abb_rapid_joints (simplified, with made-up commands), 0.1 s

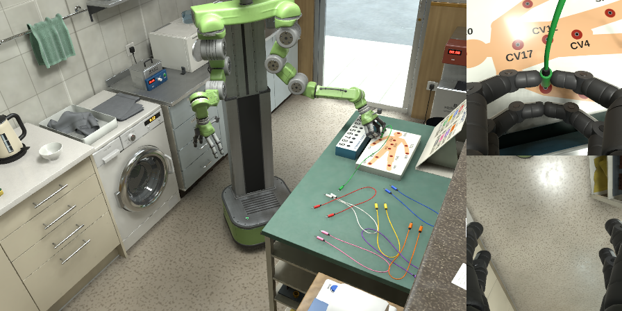R joints 26 -36 93 57 114 156 59, 398 -342 1011, -2 3 -100, 87 48 0, 126, tips 18 -74 147, 18 74 147, -18 74 147, -18 -74 147. L joints 55 -26 59 55 39 -62 72, 428 565 858, 58 31 -76, 47 -88 0, 7, tips 19 13 131, 18 -10 131, -18 -6 130, -18 6 130. Torso joints 781. Base. Camera 2033 -578 2111, -80 17 -57, 27 96 -9
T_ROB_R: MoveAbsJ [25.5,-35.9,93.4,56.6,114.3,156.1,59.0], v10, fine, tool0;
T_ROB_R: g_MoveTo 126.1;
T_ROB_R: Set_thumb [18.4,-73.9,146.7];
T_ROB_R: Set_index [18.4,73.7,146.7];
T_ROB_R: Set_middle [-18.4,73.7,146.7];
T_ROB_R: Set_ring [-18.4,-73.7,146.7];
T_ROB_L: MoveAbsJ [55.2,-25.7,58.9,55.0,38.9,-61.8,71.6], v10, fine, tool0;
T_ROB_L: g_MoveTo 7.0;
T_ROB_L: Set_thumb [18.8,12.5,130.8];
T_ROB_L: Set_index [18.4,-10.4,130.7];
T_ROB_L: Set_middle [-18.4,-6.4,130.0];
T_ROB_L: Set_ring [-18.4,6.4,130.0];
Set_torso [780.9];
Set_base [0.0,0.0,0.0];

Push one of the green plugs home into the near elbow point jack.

T_ROB_R: Set_thumb [18.4,-73.8,146.7];
T_ROB_R: Set_index [18.4,73.6,146.7];
T_ROB_R: Set_middle [-18.4,73.6,146.7];
T_ROB_R: Set_ring [-18.4,-73.6,146.7];
T_ROB_L: MoveAbsJ [55.1,-25.4,58.2,54.6,38.8,-61.0,71.1], v40, fine, tool0;
T_ROB_L: g_MoveTo 0.0;
T_ROB_L: Set_thumb [18.8,9.7,129.1];
T_ROB_L: Set_index [18.9,-6.6,128.7];
T_ROB_L: Set_middle [-18.4,-3.4,128.4];
T_ROB_L: Set_ring [-18.4,3.4,128.5];
Set_base [-0.2,0.1,0.0];
